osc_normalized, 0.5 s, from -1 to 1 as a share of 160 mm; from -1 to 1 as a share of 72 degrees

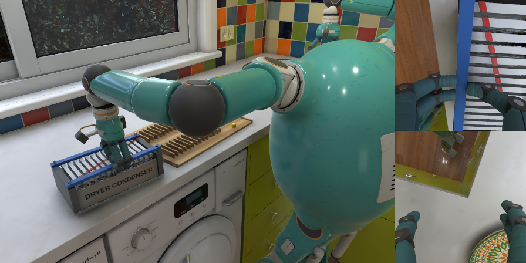R 311 -348 201, 1 1 -100, 84 54 1, 126, tips 0 -75 146, 12 74 147, -12 74 147. L 186 599 89, 1 -3 -100, 99 13 1, 11, tips 0 15 129, 12 -12 130, -12 -12 130. Base. Camera -514 767 525, 77 -46 -45, -52 -85 -3

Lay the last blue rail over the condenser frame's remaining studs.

[0.000, 0.000, 0.000, 0.000, 0.000, 0.000, -1.00, 0.000, 0.000, 0.000, 0.000, 0.000, 0.000, 0.000, 0.000, 0.000, -0.001, -0.001, -0.054, 0.000, 0.000, 0.000, 0.76, 0.000, 0.086, 0.037, 0.000, -0.079, 0.036, 0.000, -0.077, 0.031, 0.000, 0.000, 0.000]
